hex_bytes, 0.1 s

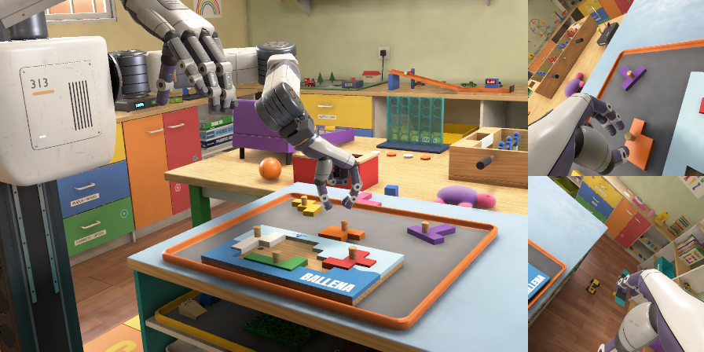R -96 92 737, 0 100 0, 80 0 -60, 96, tips 15 -12 123, 21 106 124, 4 106 125, -13 107 122, -28 104 102. L 125 353 1071, 0 100 0, -97 0 -24, 22, tips 15 -28 124, 24 -66 125, 6 -65 125, -10 -40 66, -22 -39 59. Camera 431, -2 26 96, 100 6 0

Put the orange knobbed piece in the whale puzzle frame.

8008008008008008000008008008008008008008008008008008008008008008008067E083A800800800C42800800800800800800800800800800800800800800800
